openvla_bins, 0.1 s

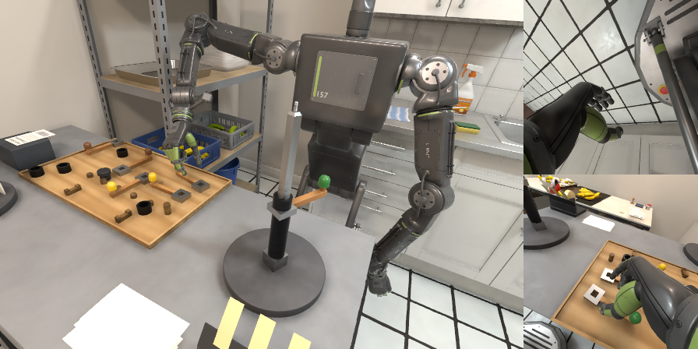R -212 -23 797, 32 90 30, -43 42 -80, 35, tips 15 12 124, 15 81 125, 6 43 75, -10 40 66, -21 39 59. L 451 411 1064, 41 7 91, -7 -99 11, 50, tips 15 -14 125, 21 -79 126, 4 -80 125, -12 -80 122, -28 -82 109. Base. Camera 1327, 7 -86 -51

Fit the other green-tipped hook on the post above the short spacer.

128 128 128 128 128 128 94 128 128 128 128 128 128 128 128 128 128 128 128 128 128 128 128 128 128 128 128 128 132 128 128 128 128 128 128 128 128 128 128 128 128 128 128 128 128 128 128
